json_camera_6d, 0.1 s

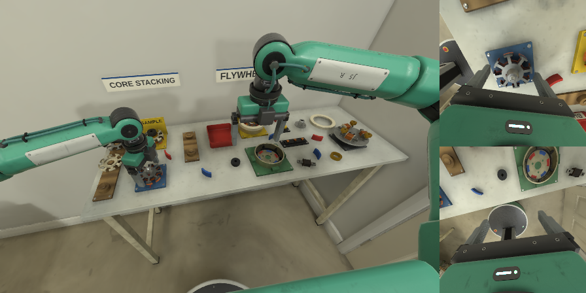R 100 -23 471, 0 72 69, 99 -9 10, 110. L -253 88 603, 0 72 69, 18 -68 71, 97. Base. Camera 1323, 0 -72 -69
{"right": {"position": [0.100, -0.023, 0.471], "rotation": [-0.134, -0.684, 0.717, 0.991, -0.092, 0.097], "gripper": 0.110}, "left": {"position": [-0.253, 0.088, 0.603], "rotation": [-0.983, -0.128, 0.133, 0.185, -0.680, 0.710], "gripper": 0.097}, "base": [0.000, 0.000, 0.000]}

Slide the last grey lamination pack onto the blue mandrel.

{"right": {"position": [0.100, -0.023, 0.471], "rotation": [-0.134, -0.685, 0.716, 0.991, -0.092, 0.097], "gripper": 0.110}, "left": {"position": [-0.253, 0.082, 0.597], "rotation": [-0.983, -0.128, 0.133, 0.185, -0.680, 0.710], "gripper": 0.097}, "base": [0.000, 0.000, 0.000]}
